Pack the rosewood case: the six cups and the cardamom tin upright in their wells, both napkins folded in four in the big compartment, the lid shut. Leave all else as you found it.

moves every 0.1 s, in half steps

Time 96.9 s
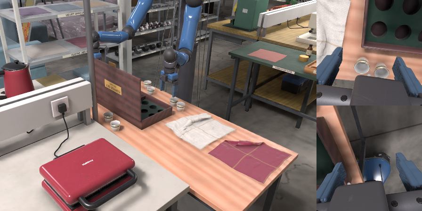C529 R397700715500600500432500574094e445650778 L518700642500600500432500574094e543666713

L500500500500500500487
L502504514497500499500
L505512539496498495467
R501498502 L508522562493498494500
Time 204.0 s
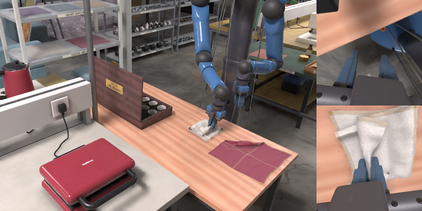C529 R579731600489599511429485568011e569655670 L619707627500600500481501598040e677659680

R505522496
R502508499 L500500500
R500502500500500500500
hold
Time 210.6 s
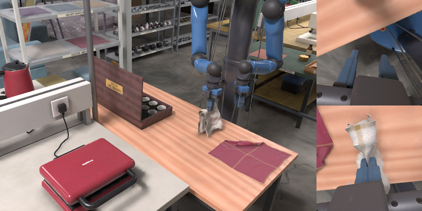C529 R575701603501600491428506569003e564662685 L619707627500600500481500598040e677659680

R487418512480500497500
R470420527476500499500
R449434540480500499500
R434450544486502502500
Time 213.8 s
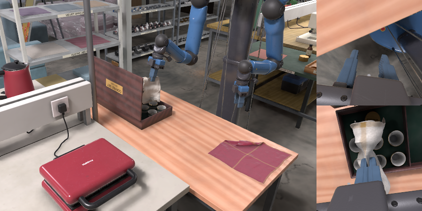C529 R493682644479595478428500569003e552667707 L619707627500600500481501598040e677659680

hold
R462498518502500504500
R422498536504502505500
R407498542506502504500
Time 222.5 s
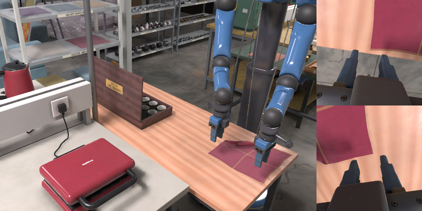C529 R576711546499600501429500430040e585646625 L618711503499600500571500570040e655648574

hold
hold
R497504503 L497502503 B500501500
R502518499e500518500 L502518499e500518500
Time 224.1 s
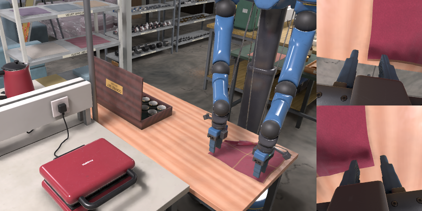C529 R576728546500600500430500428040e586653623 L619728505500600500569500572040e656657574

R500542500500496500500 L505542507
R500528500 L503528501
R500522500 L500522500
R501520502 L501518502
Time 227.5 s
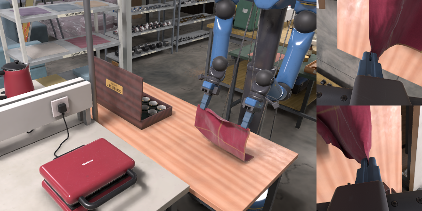C529 R559683572469589467438455436002e589672658 L600682532469589468562545565002e663671602

R480450530489500511500 L479452528489500511500
R484458524493502509500 L483462522492500507500
R487464520492500507500 L486466519494500507500
R488466518492500507500 L488466518494500507500
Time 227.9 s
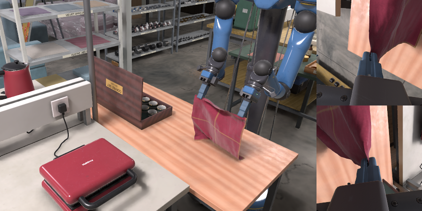C529 R555673578463584461441446440002e589673662 L596672537463585462559553561002e663672604

R486466519494500507500 L488464518492500507500
R486466519494500507500 L486464519492500507500
R487466520494500507500 L486464519494500507500
R488466518494500507500 L488466518494500507500
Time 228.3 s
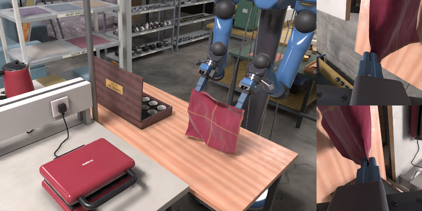C529 R552665582459580457444440442002e589674663 L593665541459580457555559558001e662672605

R493470509 L494472511
R499478503 L497478503
R500488500 L499488498
hold
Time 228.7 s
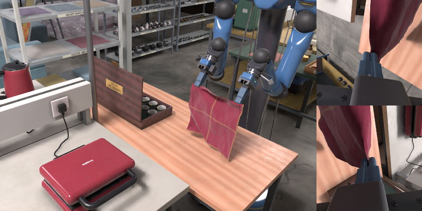C529 R551660584457579456445439443002e588673662 L592660543457579456554561557001e660671604

hold
L501498502
hold
hold
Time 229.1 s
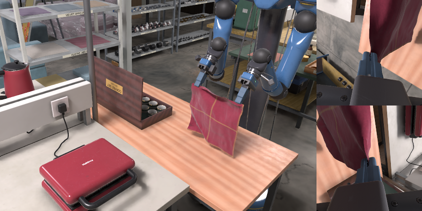C529 R551660584457579456445439443002e588673662 L592660543457579456554561557001e660671604

R500498500 L498500501
hold
hold
hold
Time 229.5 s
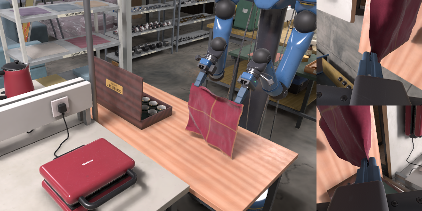C529 R551660583458579456445439443002e588673662 L592660543457579456554561557001e660671604

hold
hold
hold
R499492498498500501500 L501492502498502501500
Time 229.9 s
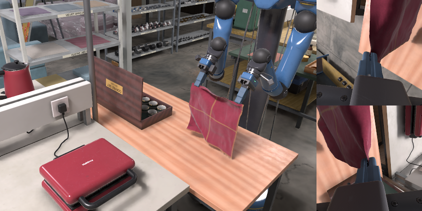C529 R551660584457579456445439443002e588673662 L592660543457579456554561557001e660671604

R501486497 L502486504
R502488499
R500496500
R500504500 L500504500
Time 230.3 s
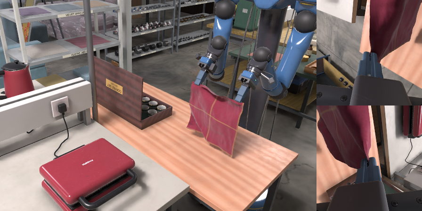C529 R551658583457578455446438444002e588673660 L592658543457579456555562557001e659671604

R500510500 L500508500
R500516500 L502516499
R503522503 L503522503499500498500
R516534517505502496500 L516534517502500495500
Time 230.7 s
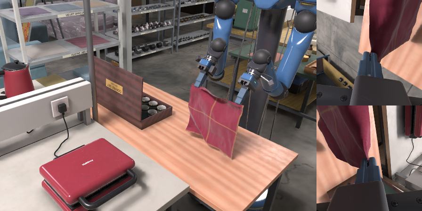C529 R551662583457579455445438443002e588673663 L593662543457579456555561556001e661672606

R530546531508502493500 L531546533508500493500
R540552540509500490500 L540552540511500491500
R544554545511498489500 L544554545511500489500
R545554547513500488500 L545554547511500489500
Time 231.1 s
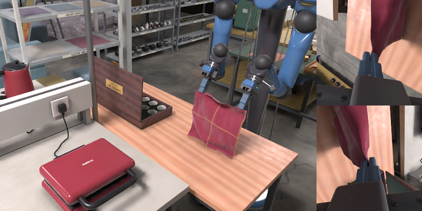C529 R559673591463584461441446440002e591675674 L601673551463585462559553560001e670674613

R545554547511500489500 L544552545511500489500
R544552545511500489500 L544552545511500489500
R544550545511500489500 L545552547511500489500
R546550548509500490500 L546550548511500491500
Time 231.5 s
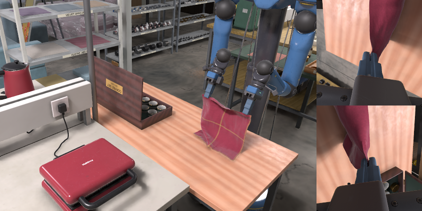C529 R569685601470590468437456436002e593676686 L611685561470590469563543564001e680676621

R546550548509500490500 L546548548510500492500
R547548548511500489500 L546548550509500490500
R547548548511500491500 L547548548511500489500
R546548548511500491500 L547548548511500489500
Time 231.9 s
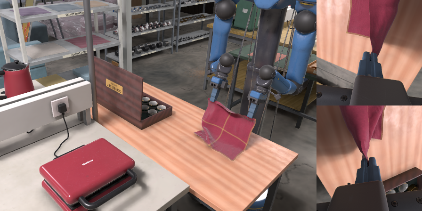C529 R579696612476594475434465433002e593675699 L621695572477594476566534567001e692675630

R546546548509498490500 L547546546510500492500
R543542543507498491500 L541542544510500492500
R536536535508500493500 L535534538508500493500
R519520520 L519520520505500496500
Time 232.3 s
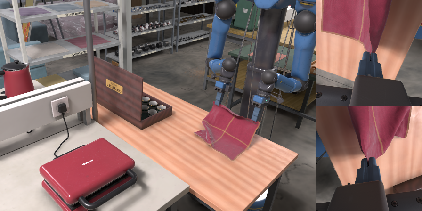C529 R588705622482597481433474431002e590672708 L630705582483597482568525569001e702673637

R505506507503500497500 L506506504
hold
hold
L500500500
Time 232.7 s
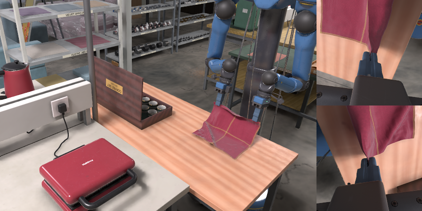C529 R589706622483597482433476430002e590672709 L631706582483597483568524570001e702673638

hold
hold
R483504479501500497500 L483504479501500497500
R465508456503502497500 L463508457504500494500
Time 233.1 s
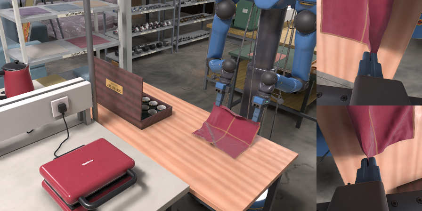C529 R589706622483597482433476430002e591673707 L631706582483597483568524570001e700673636

R454510445505502496500 L453510443506502493500
R452512440507502495500 L452512440506502493500
R453512442506502493500 L450512440505502496500
R454514445506500493500 L451512444505502496500
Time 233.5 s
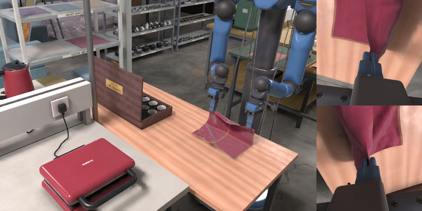C529 R579709610487598487431482430002e594676691 L620708570488598487569518570001e684676625

R456520451505500496500 L456520449506500493500
R460528454507502495500 L460528454506500493500
R464536459506502493500 L463536457506500493500
R466542464506500493500 L465542462508500493500
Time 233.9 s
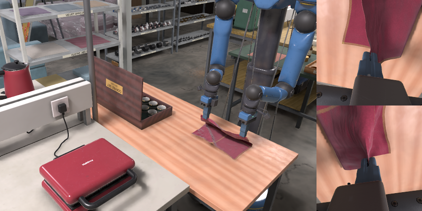C529 R569714599492599492429489430002e591676678 L611714559492599492570511570001e672675614

R470548469508500493500 L470548469508500493500
R475550476508500493500 L475550476506500493500
R482546482505500496500 L480546482505500496500
R487542488503500497500 L486542486503500497500
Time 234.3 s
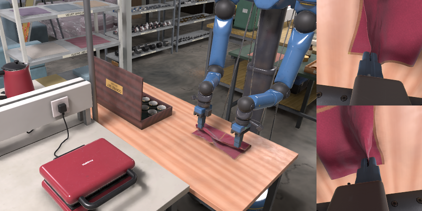C529 R562726592498600498429497430002e588675669 L604726552498600498571502571001e664672606

R492540490 L490542491503500497500
R493538492501500497528 L493540494502500499529
R496524495 L496524495500500500500
R500510500 L499508498
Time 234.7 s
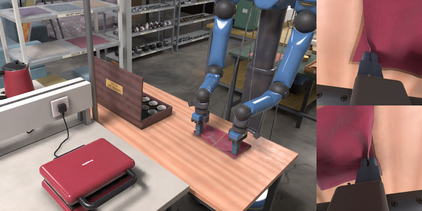C529 R561734590500600499429500430002e587674666 L602734550500600500571500571001e661671604

L500500500500500500500
hold
R500498500
hold
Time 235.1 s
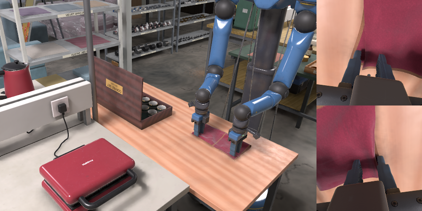C529 R561734590500600499429499430030e587674666 L602734550500600500571500571030e661671604

hold
hold
R501472502 L502470504
R502448506500502500503 L507442508
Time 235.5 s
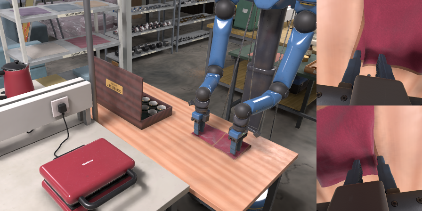C529 R561730590500600499429499430030e587674667 L602730550500600499571500571030e661671604

R502452510500520500500 L531438524
R503470512502538499505 L556446542500500500504
R503482512502548499500 L572454555
R503486512500554500500 L578464559502500499506
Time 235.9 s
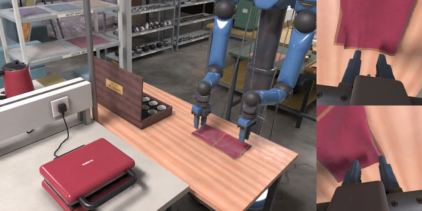C529 R561724593500600500411500454035e588674668 L615718560500600499571501570030e670674612

R503488512500556500500 L581474562
R503488514500556500504 L582482564502500499509
R504490516500554500500 L582486564
R503490514500554500503 L582484564
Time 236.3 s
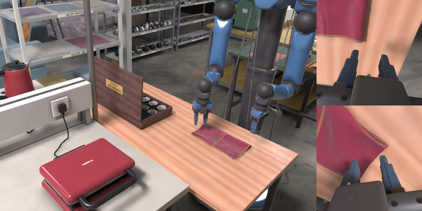C529 R562722595500600499401500489039e588675671 L630715572499600500571500570039e686676626

R503490514500556500500 L581482562499500498500
R502488514499556498500 L578480559
R502490516499556498500 L563482550
R503490514500554500505 L547484535
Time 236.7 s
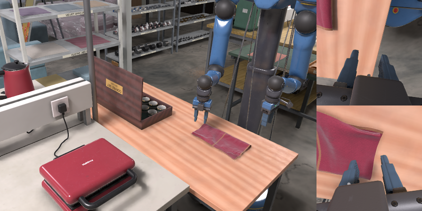C529 R563719599500600499407500537047e589675673 L648710585500600499571501570039e699672641

R503490514500554500500 L525492518
R503490512502552499500 L507498506
R502492510502544499500
R501494508500532500500
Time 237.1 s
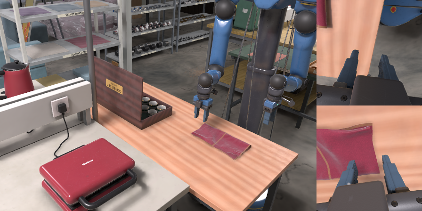C529 R563717602500600500426500567047e590675675 L650709587500600500571500570039e701671644

R500498506500518500500
R501498502
hold
hold
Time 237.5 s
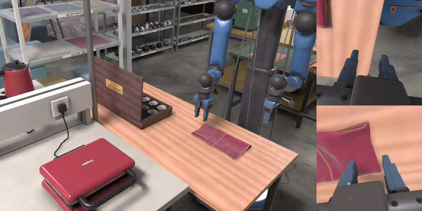C529 R563717602500600500430500571047e590676676 L650709587500600500571500570039e701671644

R503524501499498498500
R504548505497498497500
R506556509496500495500
R506554509496500495500
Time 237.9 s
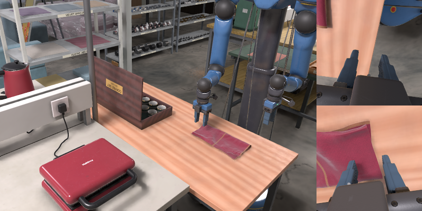C529 R564727603502600498429503571047e591676678 L650709587500600500571500570039e701671644

R505544507
R503532503
R503524501500498500500
R501520502
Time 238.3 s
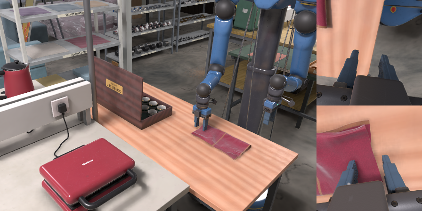C529 R565734604503600497429504570047e592676680 L650709587500600500571500570039e701671644

R500520500
R500518500
R500510500
hold
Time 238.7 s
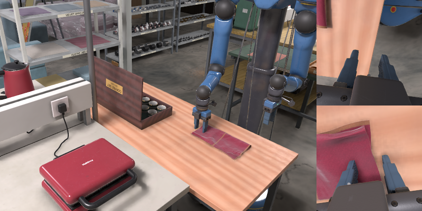C529 R565737604503600497428504570047e592676680 L650709587500600500571500570039e701671644

hold
hold
R505504496499500498460
R508506493499500498460
R513506488499500498460
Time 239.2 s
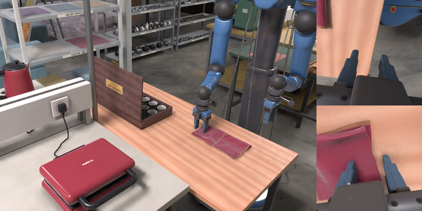C529 R565737604503600498429503570049e592676680 L650709587500600499571500570039e701671644

R517506484497500499460
R519506484497500497460
R514506486498500496490
R507506495499500498493
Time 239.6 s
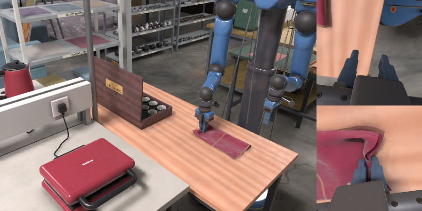C529 R568737601503600497429504570011e591676678 L650709587500600500571500570039e701671644

R502506499500500500495
R500506500500500500495
R500506500500500500491
R500506500502500499494
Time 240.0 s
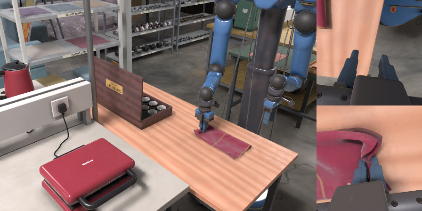C529 R569737600503600496429505570009e591676678 L650709587500600499571500570039e701671644

R501506502502500499495
R501506502500500500495
R499506503500500500495
hold
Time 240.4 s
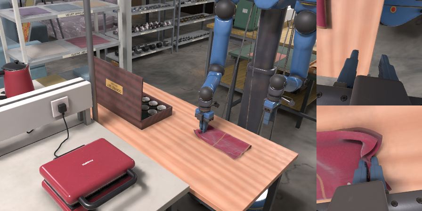C529 R569737600504600496429505570009e591676678 L650709587500600500571500570039e701671644

hold
R510480492506500504500
R519454484507500508500
R524440475504500505500
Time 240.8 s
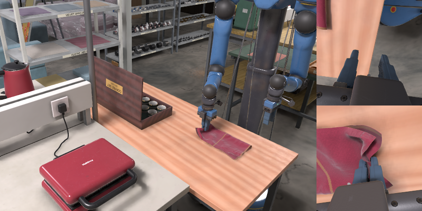C529 R571730598500600499428500570008e591676676 L650709587500600500571500570039e701671644

R527440472
R532440468
R538442465
R542446459497500499500
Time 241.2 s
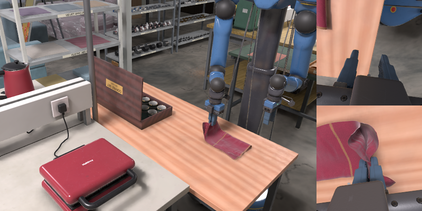C529 R579717590500600499429500570008e591675669 L650709587500600500571500570039e701671644

R543450457496500500500
R542456459494500500500
R536464466493500499500
R520480481
